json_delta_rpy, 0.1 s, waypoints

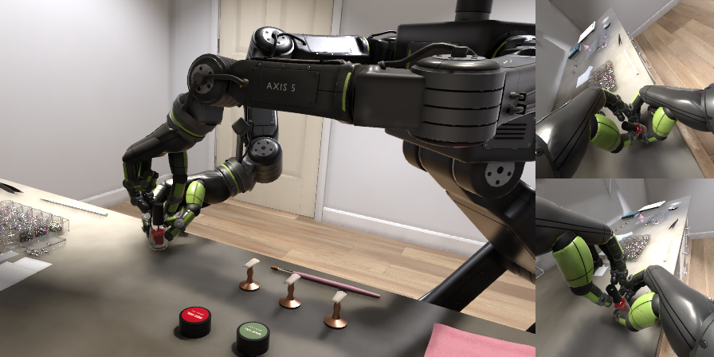R 610 94 27, 50 66 -56, 81 -58 5, 20, tips 16 28 124, 24 63 126, 6 62 125, -10 43 56, -22 42 51. L 612 97 70, 1 1 -100, -79 61 0, 25, tips 15 -27 125, 24 -66 125, 6 -67 125, -10 -40 66, -21 -39 60. Camera 654 796 314, -28 -92 -27, -96 28 6

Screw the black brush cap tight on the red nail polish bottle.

{"right": {"position": {"x": -0.8, "y": 0.4, "z": -2.2}, "rotation": {"roll": 0.0, "pitch": 0.2, "yaw": 0.4}, "grip": 0.06, "thumb": {"thumb_x": 0.3, "thumb_y": 15.0, "thumb_z": -4.0}, "index": {"index_x": -1.6, "index_y": -9.4, "index_z": -2.8}, "middle": {"middle_x": -0.9, "middle_y": -6.9, "middle_z": -2.2}, "ring": {"ring_x": -0.1, "ring_y": 0.3, "ring_z": -0.2}, "little": {"little_x": 0.4, "little_y": 0.0, "little_z": 0.0}}, "left": {"position": {"x": 0.7, "y": 0.5, "z": 0.1}, "rotation": {"roll": -0.4, "pitch": -0.1, "yaw": 11.3}, "thumb": {"thumb_x": -0.1, "thumb_y": -0.1, "thumb_z": 0.0}, "index": {"index_x": 0.0, "index_y": -1.7, "index_z": 0.0}, "middle": {"middle_x": 0.0, "middle_y": -0.1, "middle_z": 0.0}, "little": {"little_x": 0.0, "little_y": -0.3, "little_z": -0.1}}}
